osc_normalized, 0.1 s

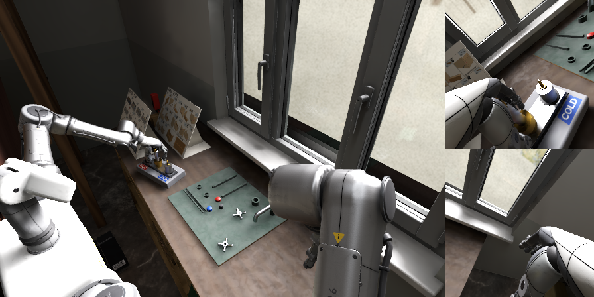R 454 -480 1224, 0 1 -100, 88 -48 0, 104, tips 9 -10 133, 25 112 135, 7 113 135, -11 113 131. L 592 486 873, -1 0 -100, -96 26 1, 50, tips 13 -18 134, 26 -83 136, 7 -84 136, -11 -44 71. Base. Camera 101 -566 1690, 55 61 -57, 71 -70 -5

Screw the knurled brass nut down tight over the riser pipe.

[0.000, 0.000, 0.000, 0.000, 0.000, 0.000, -1.00, 0.000, 0.000, 0.000, 0.000, 0.000, 0.000, 0.000, 0.000, 0.000, 0.000, 0.000, 0.000, 0.002, 0.000, -0.002, 0.000, 0.001, 0.227, 0.04, 0.000, 0.000, 0.000, 0.000, 0.000, 0.000, 0.000, 0.000, 0.000, 0.000, 0.000, 0.000, 0.000, 0.000, 0.000]
